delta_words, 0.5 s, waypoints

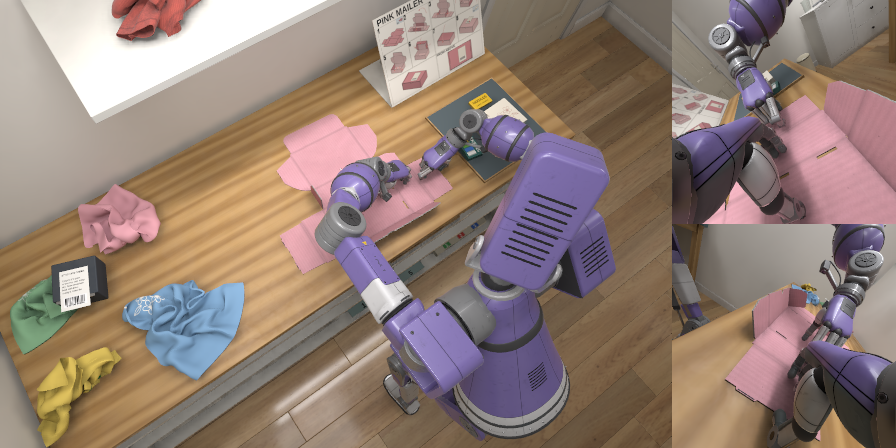R 329 1392 781, -7 100 -4, -85 -8 -52, 31, tips 16 15 107, 16 78 108, 6 44 74, -10 41 66. L 205 1375 725, 1 100 1, -80 1 -60, 71, tips 15 -2 124, 21 -88 125, 4 -88 125, -12 -90 122. Base. Camera 2212, 2 92 40, 100 -2 0

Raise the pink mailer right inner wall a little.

R left 4 up 7 near 2 tipaway 0 close 4t500504498i500500501m500500501r500500501 L left 2 down 13 near 2 tipnear 1 close 3t500497500i500499500m500500501r500500500 B500500500
